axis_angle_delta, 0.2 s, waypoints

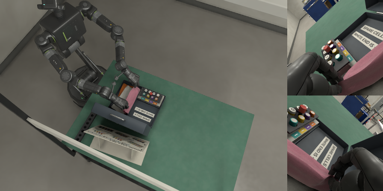R 738 -155 899, 11 3 -99, 94 31 12, 0, tips 17 41 122, 23 56 124, 6 56 123, -11 43 56, -22 42 51. L 687 39 899, 13 2 -99, -98 -14 -13, 0, tips 12 -37 126, 24 -51 126, 6 -52 126, -10 -43 56, -22 -42 51. Base. Camera 1331 -619 2564, -29 34 -90, 78 63 -1

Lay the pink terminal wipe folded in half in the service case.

right position: -1.0 -0.2 -0.5; rotation: 0.62 0.77 0.15 0.2; gripper: 0.0; thumb: 0.0 0.2 -0.1; index: 0.0 -0.3 -0.1; middle: 0.0 -0.1 0.0; ring: 0.1 -0.1 0.1; little: 0.1 -0.1 0.1
left position: -1.0 -0.3 -0.4; rotation: -0.15 0.99 0.01 0.1; thumb: 0.4 -1.8 -0.6; index: -0.3 0.8 -0.3; middle: 0.0 0.7 -0.4; ring: 0.0 0.0 0.0; little: 0.0 0.0 0.1
base: 0.0 0.0 0.0
